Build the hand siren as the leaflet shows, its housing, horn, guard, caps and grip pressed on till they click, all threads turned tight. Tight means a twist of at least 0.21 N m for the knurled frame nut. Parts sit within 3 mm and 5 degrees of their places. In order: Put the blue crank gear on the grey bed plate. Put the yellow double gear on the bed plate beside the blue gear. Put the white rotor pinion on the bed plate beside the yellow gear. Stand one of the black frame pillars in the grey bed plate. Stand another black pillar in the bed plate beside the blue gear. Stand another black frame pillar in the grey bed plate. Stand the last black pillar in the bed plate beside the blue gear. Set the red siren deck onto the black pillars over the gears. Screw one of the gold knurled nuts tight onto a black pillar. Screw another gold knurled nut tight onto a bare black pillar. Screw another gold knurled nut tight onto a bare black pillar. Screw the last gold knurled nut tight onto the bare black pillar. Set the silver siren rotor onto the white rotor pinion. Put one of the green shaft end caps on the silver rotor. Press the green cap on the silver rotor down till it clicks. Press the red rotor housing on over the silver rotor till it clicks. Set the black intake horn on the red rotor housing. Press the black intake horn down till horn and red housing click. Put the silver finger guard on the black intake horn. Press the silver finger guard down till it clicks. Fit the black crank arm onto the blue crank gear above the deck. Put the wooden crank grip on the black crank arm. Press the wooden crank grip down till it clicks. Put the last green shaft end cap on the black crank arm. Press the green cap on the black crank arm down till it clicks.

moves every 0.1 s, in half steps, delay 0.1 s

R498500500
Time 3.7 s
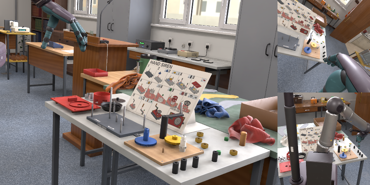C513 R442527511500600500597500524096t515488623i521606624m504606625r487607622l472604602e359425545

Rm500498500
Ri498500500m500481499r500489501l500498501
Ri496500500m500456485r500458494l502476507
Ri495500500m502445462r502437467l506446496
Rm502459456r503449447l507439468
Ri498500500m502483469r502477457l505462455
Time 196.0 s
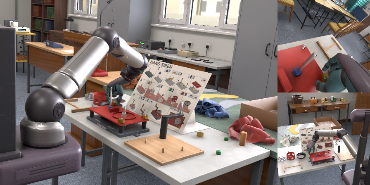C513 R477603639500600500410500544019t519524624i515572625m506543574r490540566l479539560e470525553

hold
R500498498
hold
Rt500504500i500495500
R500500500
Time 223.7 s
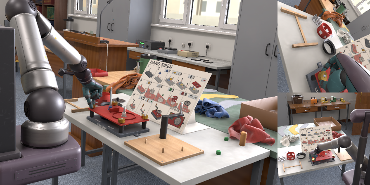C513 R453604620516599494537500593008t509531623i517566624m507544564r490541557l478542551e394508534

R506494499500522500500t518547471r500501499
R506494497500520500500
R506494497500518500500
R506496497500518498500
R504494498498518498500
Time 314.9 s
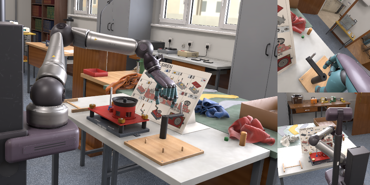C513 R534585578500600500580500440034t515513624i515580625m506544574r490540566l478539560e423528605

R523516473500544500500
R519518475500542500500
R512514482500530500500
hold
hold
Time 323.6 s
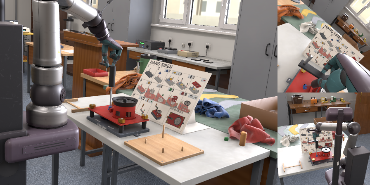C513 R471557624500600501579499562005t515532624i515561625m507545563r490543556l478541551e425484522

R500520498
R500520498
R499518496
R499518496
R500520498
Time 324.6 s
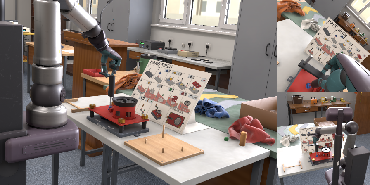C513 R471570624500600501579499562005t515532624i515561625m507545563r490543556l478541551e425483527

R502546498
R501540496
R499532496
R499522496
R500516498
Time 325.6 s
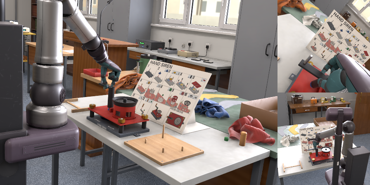C513 R471581624500600501579499562005t516532624i516561625m507545563r490543556l478541551e426484533

R500512498
hold
R500502498
hold
hold
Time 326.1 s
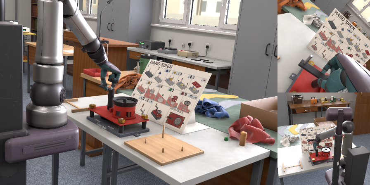C513 R471583624500600501579499562005t516532624i516561625m507545563r490543556l478541551e426484534

hold
Rt502518494i503482494
R501498496t500503499i500497499
Rt500498500i500502500
R501494496t500496500i500503500
R502478498t500492500i500507500m500500502r500499501l500499501
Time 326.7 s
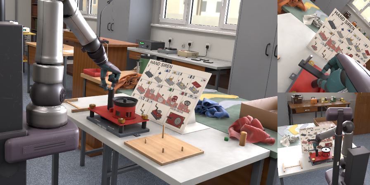C513 R471583624500600501579499562009t516530624i515563625m507545563r490543556l478541551e426484533

R507456495t500484500i500516500m500501504r500498504l501498503
R525438489t500488500i500512500m500500506l500498505
R548434480m499500506r500499507
R581448470m499499505l500500502
R604468461500502500500m500499504r500500504l501500502
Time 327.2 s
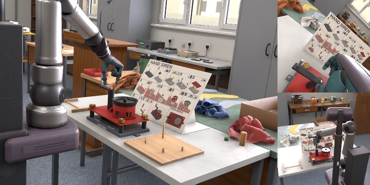C513 R476573622500600501579499562030t515516624i515577625m506545570r490540562l478539556e425483528

R621486454500506500500m500498504r500500502
R625496452500510500500t500501500r500500502l500500502
R627502452500514500500l500500502
R627508452500514498500
R627512454500514498500
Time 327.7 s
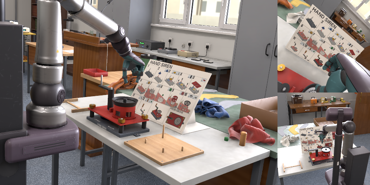C513 R502570613499600501582500557029t515516624i515577625m506543574r490541566l478539559e428484535

R625516454500514498500
R625520454500514500500
R625522454500514500500
R625526454500514500500
R623528456502514498500
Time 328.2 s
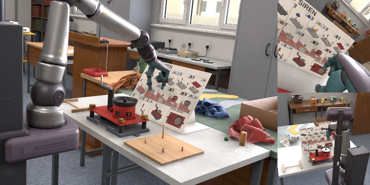C513 R530575603500600501588500548028t515516624i515577625m506543574r490541566l479539559e440487547

R621532456502514498500
R621532456500514498500
R621534456500516498500e587540537
R621536456500516500500e589546533
R620538457500514500500e592552527
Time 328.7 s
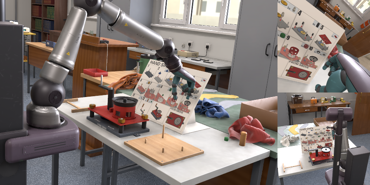C513 R557582594500600500593500538028t515516624i515577625m506543574r490541566l479539559e458494555

R620538457500514500500
R620538459500514498500
R620538459500514498500
R620538459502514498500
R620538459502514498500
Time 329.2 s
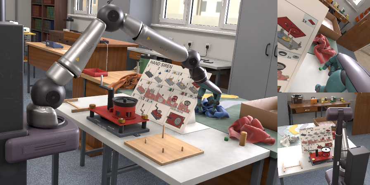C513 R584590585500600500596500528028t515516624i515577625m506543574r490541566l479539559e479508558

R618538459500514498500
R614536459500514498500
R602532463500512498500
R589528469500512498500
R566524478
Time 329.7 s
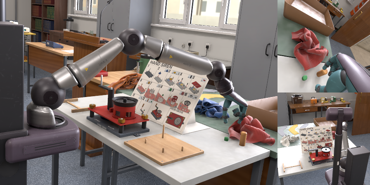C513 R608599577500600500598500518028t515516624i515577625m506543574r490541566l479539559e498530556

R544520484500506498500
R523512491
hold
hold
hold
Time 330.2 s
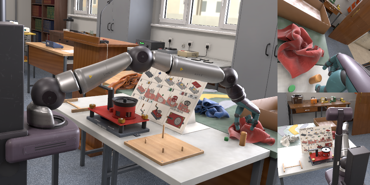C513 R617602574500600500599500515028t515516624i515577625m506543574r490541566l479539559e502538555

hold
hold
hold
R496498501
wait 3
R498510498t500505500i500495500
R498522498500500502500
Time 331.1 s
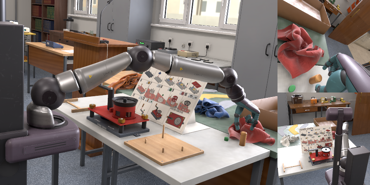C513 R616602574501600500599499515028t515517624i515577625m506543574r490541566l479539559e502538555

R498532498i500495500
R498530498t500503500i500495500
R498522498t499503500i499495500
R496516499t499503500i499495500
Rt500504500i500495500
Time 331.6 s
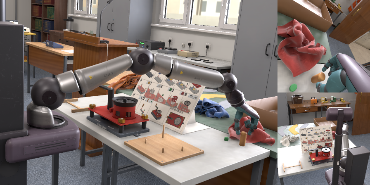C513 R616608574500600500599500515018t515523624i515569625m506543574r490541566l479539559e503540555

Rt500504500i500494500
Rt500504500i500494500
Rt500504500i501494500
Rt500504500i501494500
Rt500502500i500496499
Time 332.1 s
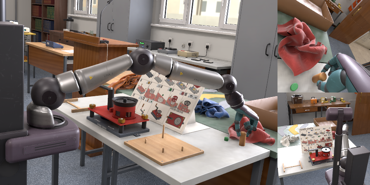C513 R616609574500600500599500515010t515527624i515562626m506543574r490541566l479539559e503540555

Rt501508498i501491497m500501498r500500498l500500499
R496496501t501515496i502486495m500500497r500500497l501500497
R486484502500498500500t501516495i502485494m500500497
R470470506500492500500t502517495i503484494m500500497r500500497l501501497
R443460513502486500500m500500497r500500497
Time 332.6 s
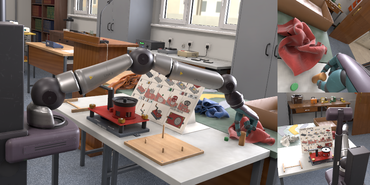C513 R615608574500600500599500516008t515528624i516560625m506544571r490540563l479539556e502537555

R418458520500482500500m500500497l500500498
R395458527500478500500t501516495m500500497r500500497l500500498
R381456529500476500500
R375454530500474500500m500500497r500501497l500501498
R371454530500474502500
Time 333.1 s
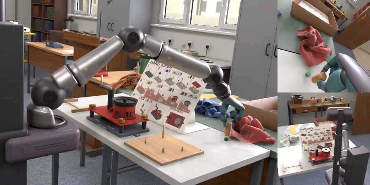C513 R596599579500600500595500530008t515529624i516560625m506544567r490540559l479540553e487514554

R373454530500472502500t502516496m500500497r500501498l500501498
R373454530500472502500
R375452532500472500500e414434477
R376454536500474502500m500501498r499501499l500501500e413440479
R376454538500474502500
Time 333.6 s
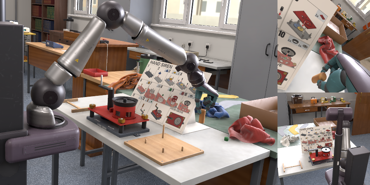C513 R568589586500600500587499549008t515529624i516560625m506544564r490542557l478541551e468497548

R378454540500474502500
R378454542500474500500
R379454546500474500500
R379454548500472502500
R381454547500472502500
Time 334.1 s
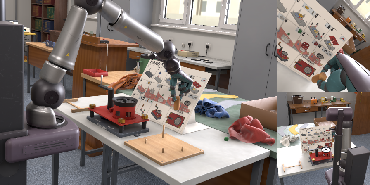C513 R542579596501600500576499565009t515529624i516560625m506545562r490542556l478542551e449488542

R381454549500472502500
R381454551500474500500
R382454553500474502500
R384454555500474502500
R384454557500474502500
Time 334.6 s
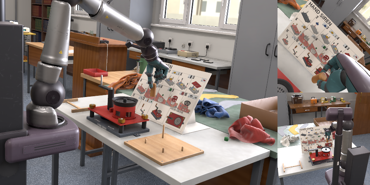C513 R516570607500600500561500579009t515529624i516560625m506545562r490542556l478542551e434484535

R386454557500474500500
R386454559500474500500t503517495i502484495r500501499
R386454559500472500500
R386454559500472502500
R386454559500472502500
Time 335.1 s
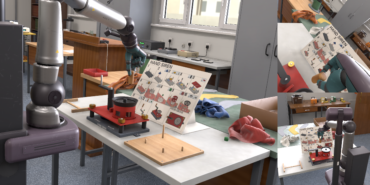C513 R491560620500600500544500590009t516529624i516561626m506545562r490543556l478542551e426483529

R388456556500474502500
R390458556500476500500
R402462551500478500500
R415468543500480500500
R438478532500484502500
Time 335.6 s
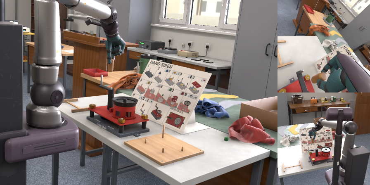C513 R468551633500600500527500596008t517529624i516561626m506545562r490543556l478542551e425483528

R456488522500488502500
R475496511t501516495i503483494
hold
R498498498
R502498498502500500500
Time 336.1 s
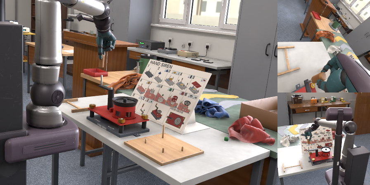C513 R460549637499600499520501598008t517529624i516561626m506545562r490543556l478542551e425483529

hold
hold
R501510496
R502522498502500498500
R502530498501500496500
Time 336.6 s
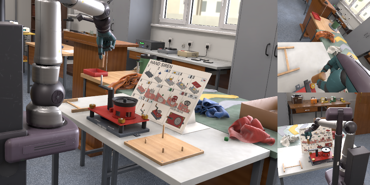C513 R460550637499600500520500598008t517529624i516561626m506545562r490543556l478542551e425483529

R502532500
R502532498501500496500
R502530498
R502524498502500498500t500515496
R502518498
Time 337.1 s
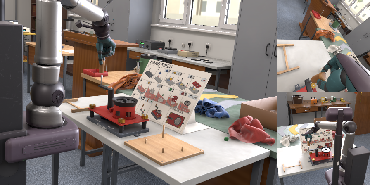C513 R461557637502600501520499598008t517529624i516561626m506545562r490543556l478542551e426483529

R502514498
R500514498
R500516498
R500522498
R499530496
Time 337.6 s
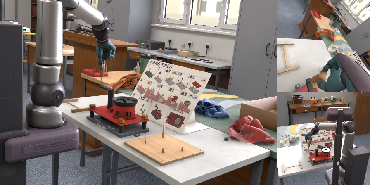C513 R461561638503600501520498598009t516529624i516561626m506545562r490543556l478542551e427483530

R499534496
R499536496
R500534498
R499532496
R499524496
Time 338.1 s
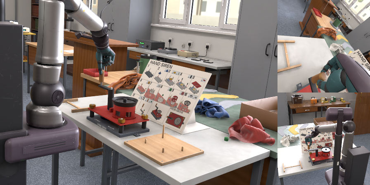C513 R461568637503600501520498598009t516529624i516561626m506545562r490543556l478542551e428483533

R499514496
hold
hold
Rt501512497i502487496
R500498498t500504499i500496499
Rt500499500i500501500
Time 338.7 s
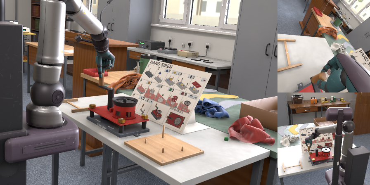C513 R461571637503600501520498598009t516529624i516561626m506545562r490543556l478542551e429484533

R500496498t500497500i500503500
R500486498t500495500i500504500
R499474496t500483500i500518499m500499505r500498503l501498502
R498462488500500502500t500487500i499516499m500499506r500497504l500499503
R499458476t500493500i500510499m500500506r500499505l501498506
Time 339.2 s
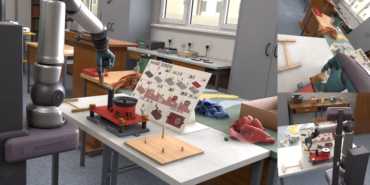C513 R461568637503600501520498598026t515518625i516573626m506544565r490542558l478541552e428483532

R497470462499500504500i500502500m500500506r500499503
R496484452m500500506r500500502l500500503
R496504456r500500502l500500502
R498512468498500502500r500500502l500500502
R500514484r500500502
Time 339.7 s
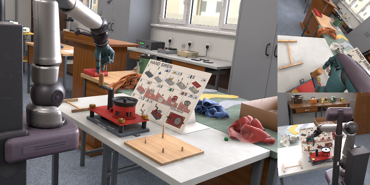C513 R460564630501600501520499598031t515515624i516579626m506544574r490541563l478540558e423483525

R499514494r500500502
R500512498r500500502
R499516496i499500500
R499520496
R499524496
